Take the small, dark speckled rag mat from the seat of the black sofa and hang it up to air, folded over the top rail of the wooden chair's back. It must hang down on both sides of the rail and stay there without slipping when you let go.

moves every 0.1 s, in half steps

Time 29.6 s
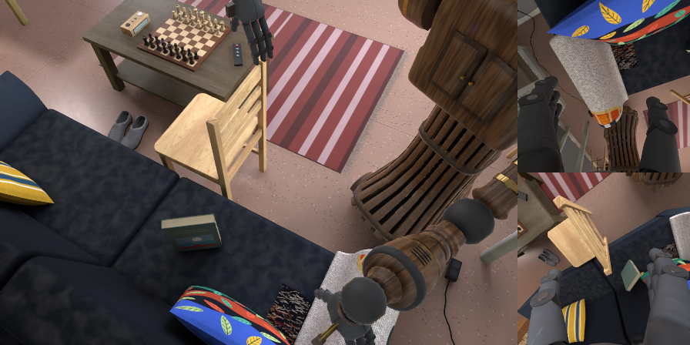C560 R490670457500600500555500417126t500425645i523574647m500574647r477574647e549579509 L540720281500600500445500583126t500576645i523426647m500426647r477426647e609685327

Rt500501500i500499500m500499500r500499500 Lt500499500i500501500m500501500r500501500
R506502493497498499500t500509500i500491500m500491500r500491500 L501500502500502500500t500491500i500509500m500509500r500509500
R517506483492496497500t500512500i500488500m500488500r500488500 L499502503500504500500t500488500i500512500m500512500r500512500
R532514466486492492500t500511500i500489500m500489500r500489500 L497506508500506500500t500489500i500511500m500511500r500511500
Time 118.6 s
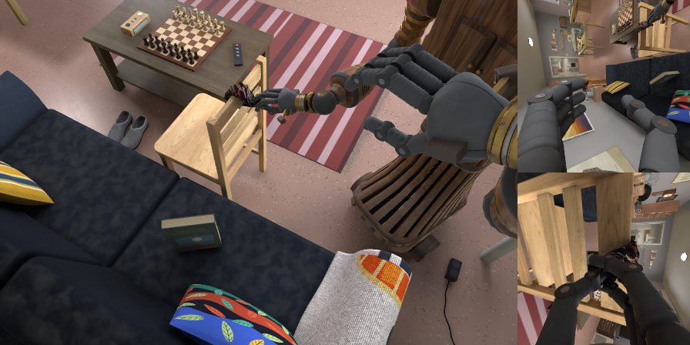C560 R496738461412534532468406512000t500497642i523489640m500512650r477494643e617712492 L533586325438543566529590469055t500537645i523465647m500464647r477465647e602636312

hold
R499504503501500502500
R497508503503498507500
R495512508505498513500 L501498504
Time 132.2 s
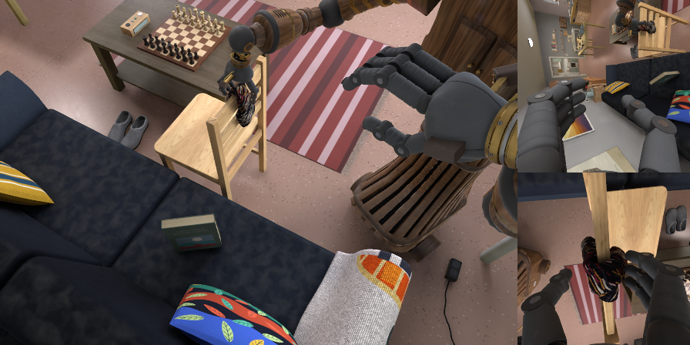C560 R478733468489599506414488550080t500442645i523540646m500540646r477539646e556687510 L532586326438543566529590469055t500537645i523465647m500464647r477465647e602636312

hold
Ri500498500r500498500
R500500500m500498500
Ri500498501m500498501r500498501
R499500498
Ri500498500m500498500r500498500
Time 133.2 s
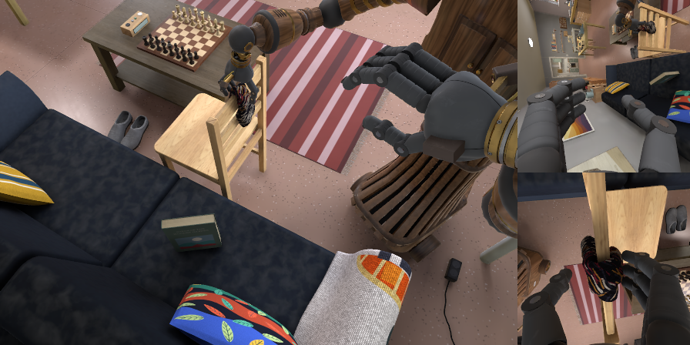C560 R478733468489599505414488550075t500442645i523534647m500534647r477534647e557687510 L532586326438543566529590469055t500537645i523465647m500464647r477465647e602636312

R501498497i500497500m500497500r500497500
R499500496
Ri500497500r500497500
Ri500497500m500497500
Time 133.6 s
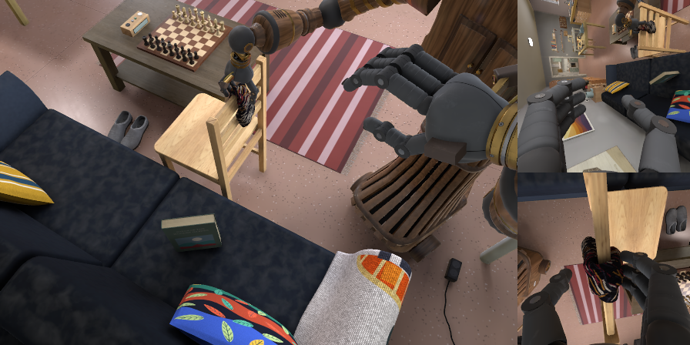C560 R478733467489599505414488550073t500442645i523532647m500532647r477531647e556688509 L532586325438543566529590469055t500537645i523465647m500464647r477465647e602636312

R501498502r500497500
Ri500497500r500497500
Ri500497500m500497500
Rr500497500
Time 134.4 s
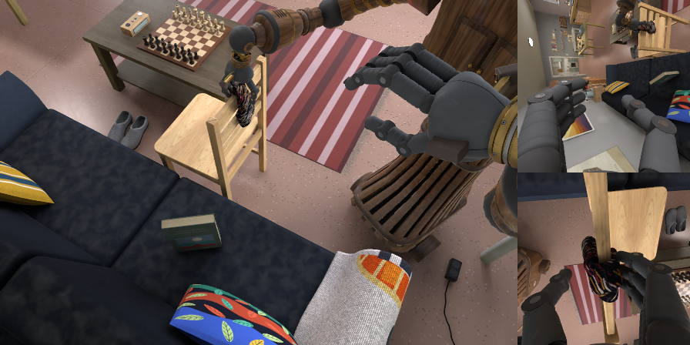C560 R478733467489599505414488550067t500442645i523526647m500527647r477525647e556687510 L533586326438543566529590469055t500537645i523465647m500464647r477465647e602636312

Ri500497500m500497500r500497500
Ri500497500r500497500
Ri500497500m500497500r500497500
Ri500497500m500497500r500497500
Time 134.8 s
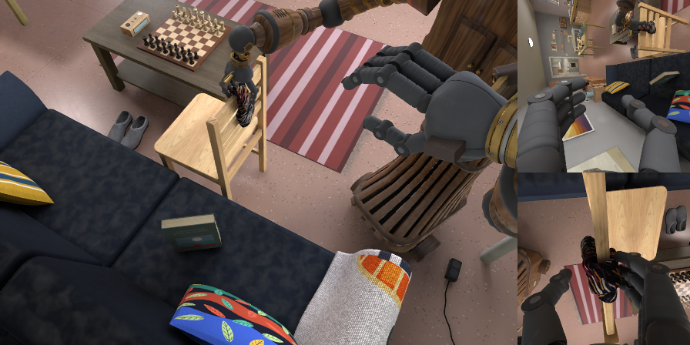C560 R478733468489599506414488550065t500442645i523523647m500525647r477522647e556687510 L532586326438543566529590469055t500537645i523465647m500464647r477465647e602636312

Ri500497500
Ri500497500m500497500
R501500497m500497499
Rm500497499 L504500499
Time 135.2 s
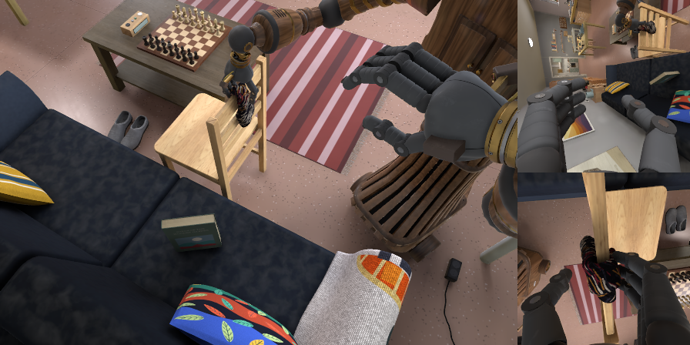C560 R478733468489599506414488550063t500442645i523521647m500523647r477521647e556687510 L532586326438543566529590469055t500537645i523465647m500464647r477465647e602636312

Rm500497499
R502502499
R503504501i500499499
R503510501m500497500 L503496501
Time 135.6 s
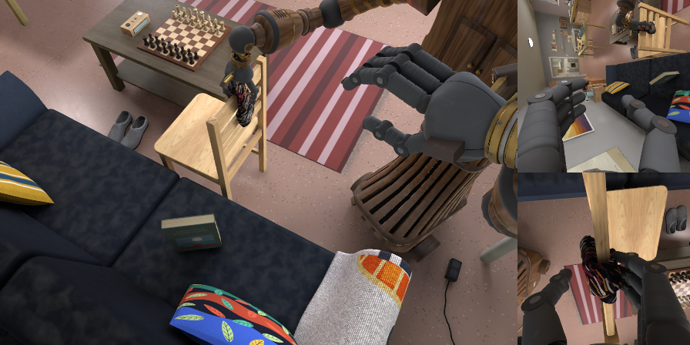C560 R478734468489599505414488550063t500442645i523521647m500522647r477521647e557688510 L532586326438543566529590469055t500537645i523465647m500464647r477465647e602636312

R501514497
R500516496
R500516496
R501516497
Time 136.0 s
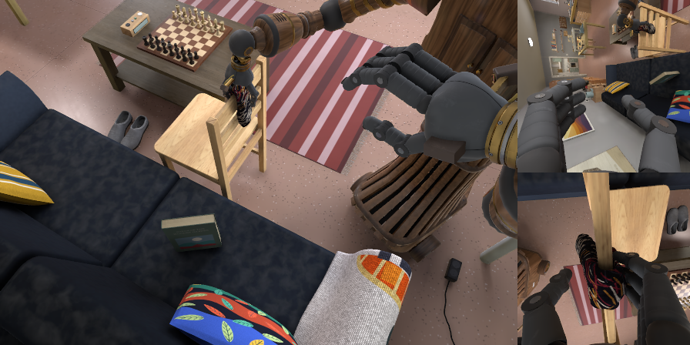C560 R478737468489599506414488550063t500442645i523521647m500523647r477521647e557689508 L532586325438543566529590469055t500537645i523465647m500464647r477465647e602636312

R502516499
R504518500 L503500501
R504518500
R503516501 L500500500
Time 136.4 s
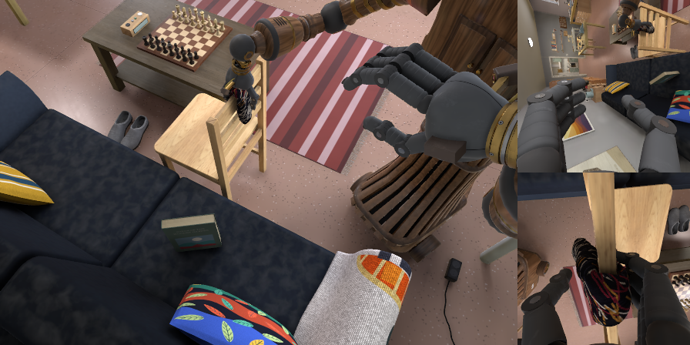C560 R478741467489599506414488550063t500442645i523521647m500523647r477521647e558691507 L532586326438543566529590469055t500537645i523465647m500464647r477465647e602636312

R502512499 L503498501
R504506500500500500500 L503496503
Ri500498500 L503498501
L498500501
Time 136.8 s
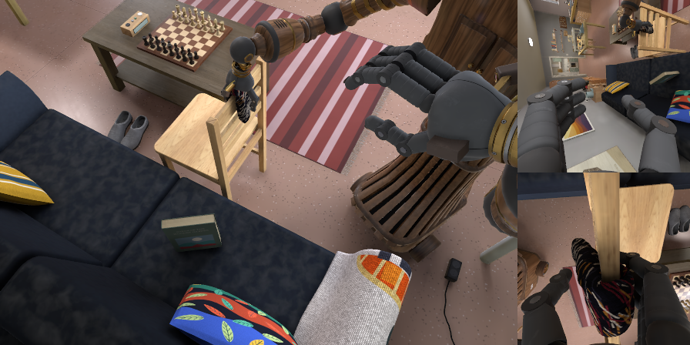C560 R478742467489599506414488550064t500442645i523522647m500523648r477521647e559691507 L533586326438543566529590469055t500537645i523465647m500464647r477465647e602636312

hold
hold
Rt500511501i500510500m500509500r500511500
Rt500511500i500527499m500526498r500527499
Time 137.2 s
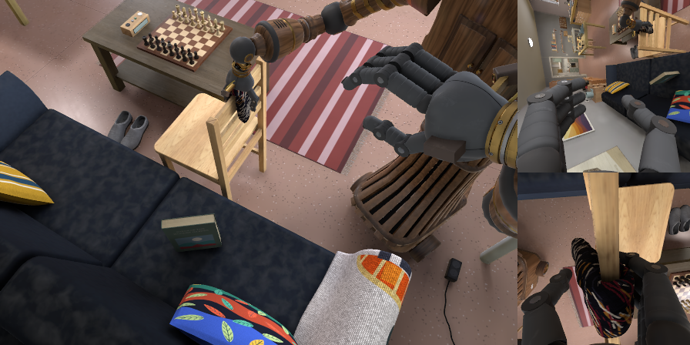C560 R478742468489599506414488550063t500443645i523523647m500524648r477523647e559691507 L532586326438543566529590469055t500537645i523465647m500464647r477465647e602636312

Rt500501500i500540497m500539496r500533499
Rt500487500i500535498m500537497r500534498
Rt500486500i500522499m500522499r500523499
Rt500487500
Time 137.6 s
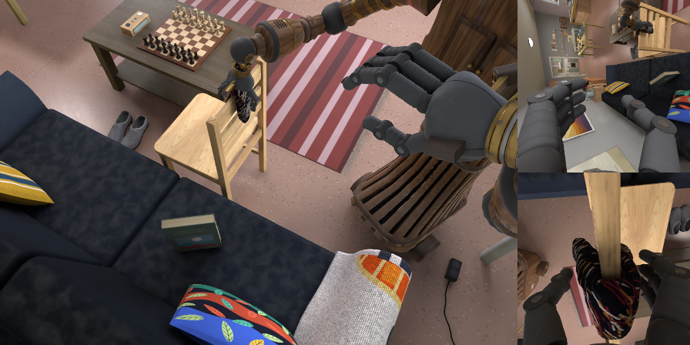C560 R478742468489599506414488550105t500440646i523561646m500563645r477559647e559691507 L532586326438543566529590469055t500537645i523465647m500464647r477465647e602636312

Rm500501501
Rm500499501r500501500
Rt500499500
hold
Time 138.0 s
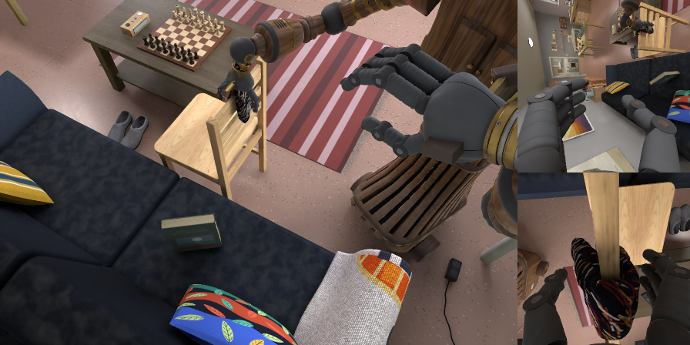C560 R478743468489599506414488550112t500434645i523564646m500564646r477564647e559691507 L532586326438543566529590469055t500537645i523465647m500464647r477465647e602636312

R502498499 L505498502
L504498499
L500500496
L499500496
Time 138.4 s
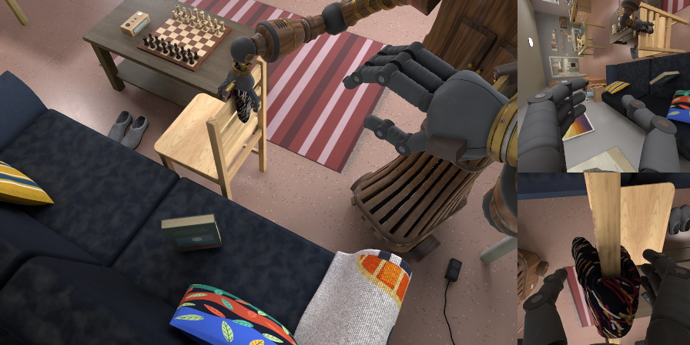C560 R478742468489599506414488550112t500434645i523564646m500564647r477564647e559691507 L532586326438543566529590469055t500537645i523465647m500464647r477465647e602636312

R500500500
hold
hold
hold
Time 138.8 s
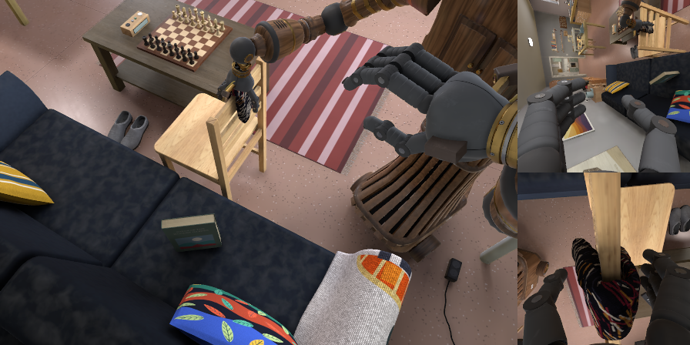C560 R478742467489599506414488550112t500434645i523564646m500564647r477564647e559691506 L532586325438543566529590469055t500537645i523465647m500464647r477465647e602636312

R501488502
R501476504
R501464502
R500456500
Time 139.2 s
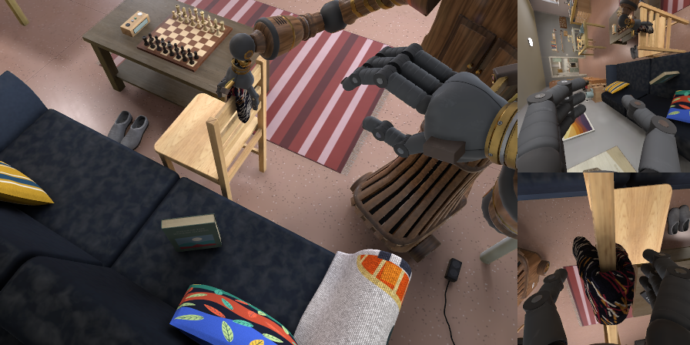C560 R478738467489599506414488550112t500434645i523564646m500564647r477564647e558690508 L532586325438543566529590469055t500537645i523465647m500464647r477465647e602636312

R503450501501500502500 L503498501
R503448501
R501442502
R499432503503500501500
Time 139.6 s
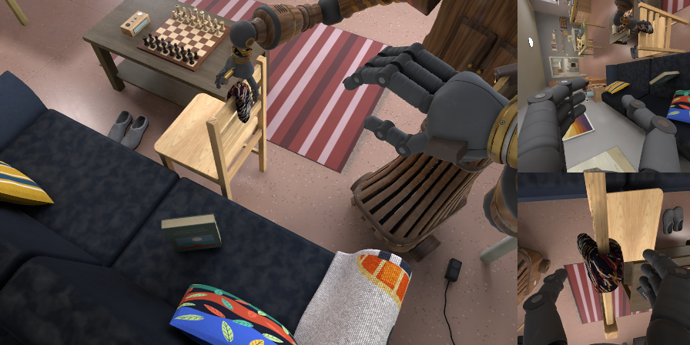C560 R478726467488599506414487550112t500434645i523564646m500564647r477564647e555685512 L532586326438543566529590469055t500537645i523465647m500464647r477465647e602636312

R503426501505500509500
R507426497508500516500
R511434494513500523500
R511444494516500526500
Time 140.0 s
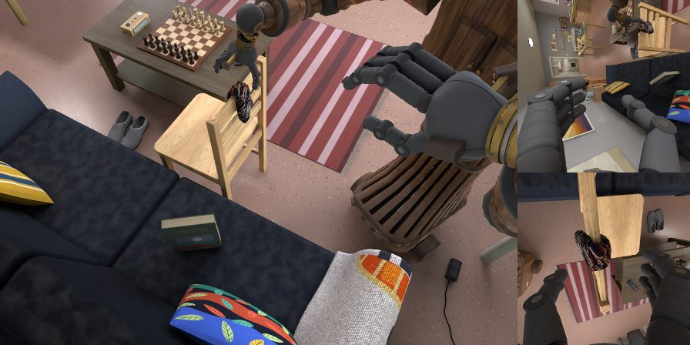C560 R479711467477596512417474548112t500434645i523564646m500564647r477564647e553680516 L532586326438543566529590469055t500537645i523465647m500464647r477465647e602636312

R509452495516500526500
R507460495513500523500
R508470499510500515500
R506480498506500511500
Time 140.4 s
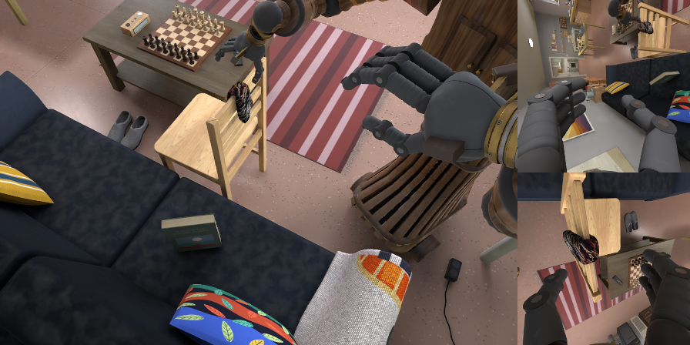C560 R481702467461589522423455545112t500434645i523564646m500564647r477564647e555681515 L532586326438543566529590469055t500537645i523465647m500464647r477465647e602636312

R500490496
hold
R497500499 L500500500
R500500500
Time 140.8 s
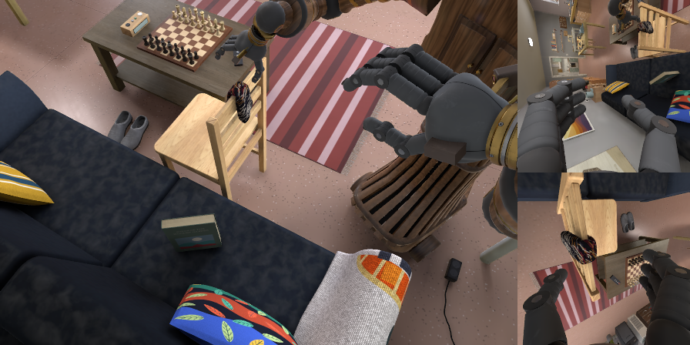C560 R481700466459588523424453544112t500434645i523564646m500564647r477564647e554682514 L532586325438543566529590469055t500537645i523465647m500464647r477465647e602636312

hold
hold
hold
hold
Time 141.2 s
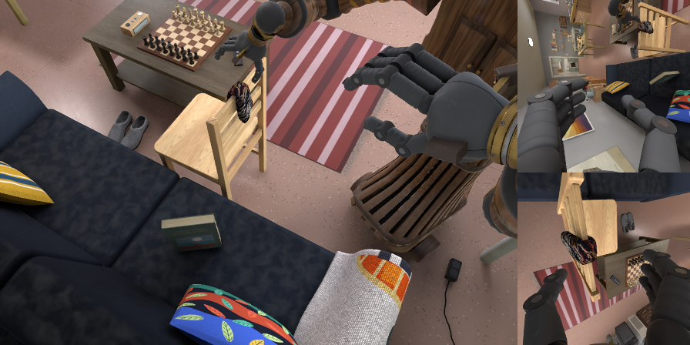C560 R481700466459588523424453544112t500434645i523564646m500564647r477564647e554682514 L532586325438543566529590469055t500537645i523465647m500464647r477465647e602636312

hold
hold
hold
hold
hold
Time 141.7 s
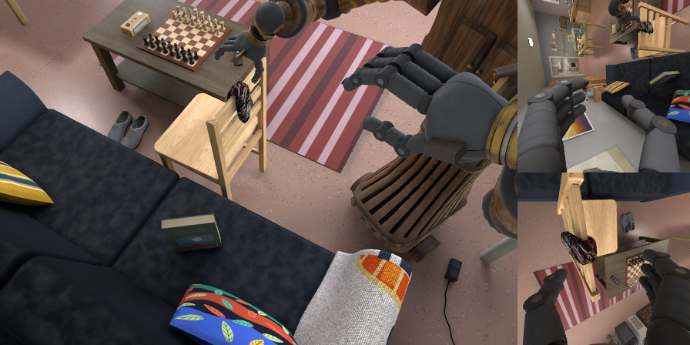C560 R480701466459588523423453544112t500434645i523564646m500564647r477564647e554682514 L532586325438543566529590469055t500537645i523465647m500464647r477465647e602636312

L503498503
L501498504
hold
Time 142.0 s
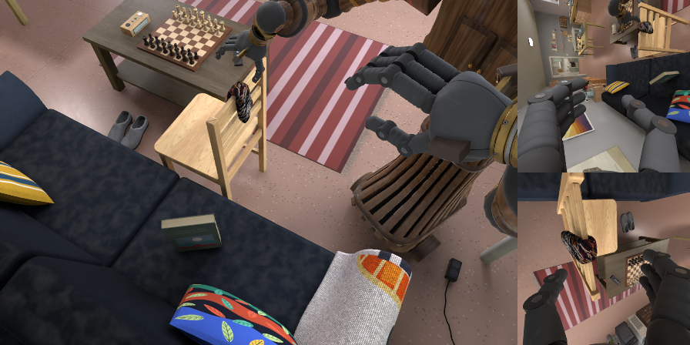C560 R481700466459588523424453544112t500434645i523564646m500564647r477564647e554682515 L533586326438543566529590469055t500537645i523465647m500464647r477465647e602636312

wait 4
L501498502
hold
R499500498 L502500499
hold
hold
hold
L501498502
R503498501
L501498497
R499500498 L501500497
R499500498
done
